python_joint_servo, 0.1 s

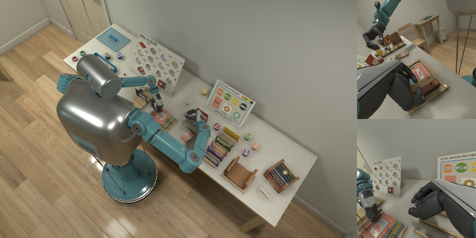R joints -22 71 -3 101 141 -31 -25, 381 -329 947, 0 81 -58, 100 0 0, 12, tips 15 33 125, 21 60 126, 5 60 125. L joints 47 -4 -61 57 75 -76 -53, 354 -94 842, -29 7 -95, 23 97 0, 7, tips 18 -31 107, 18 -61 108, 7 -44 64. Torso joints 379. Base. Camera -407 -693 2438, 43 24 -87, 50 -87 1
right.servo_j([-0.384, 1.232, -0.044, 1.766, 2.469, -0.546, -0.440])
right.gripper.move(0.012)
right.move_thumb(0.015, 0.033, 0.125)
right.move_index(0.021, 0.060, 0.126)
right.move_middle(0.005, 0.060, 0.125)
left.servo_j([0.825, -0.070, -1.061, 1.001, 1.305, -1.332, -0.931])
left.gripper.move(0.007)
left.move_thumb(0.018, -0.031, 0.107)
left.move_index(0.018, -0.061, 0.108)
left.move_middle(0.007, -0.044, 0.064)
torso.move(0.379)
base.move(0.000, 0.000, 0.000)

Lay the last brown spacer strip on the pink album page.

right.servo_j([-0.381, 1.231, -0.047, 1.764, 2.468, -0.546, -0.440])
left.servo_j([0.840, -0.058, -1.106, 1.011, 1.327, -1.300, -0.889])
left.gripper.move(0.000)
left.move_thumb(0.018, -0.033, 0.105)
left.move_index(0.019, -0.057, 0.106)
left.move_middle(0.007, -0.045, 0.064)
